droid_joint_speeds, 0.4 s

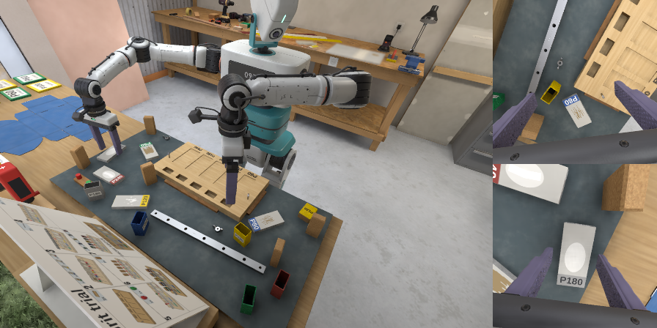R joints 99 54 -110 74 99 -79 5, 534 -406 885, 0 0 -100, 23 -97 0, 72. L joints 117 28 -109 76 114 -91 -10, 532 178 1046, 0 0 -100, -81 -59 0, 128. Torso joints 346. Base. Camera 923 427 1512, -67 -35 -65, -52 85 8

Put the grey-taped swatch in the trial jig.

[-0.04, -0.01, 0.00, -0.01, -0.01, 0.03, 0.00, 0.75, 0.00, 0.00, 0.00, 0.00, 0.00, 0.00, 0.00, 0.00, 0.000, 0.000, 0.000, 0.000]
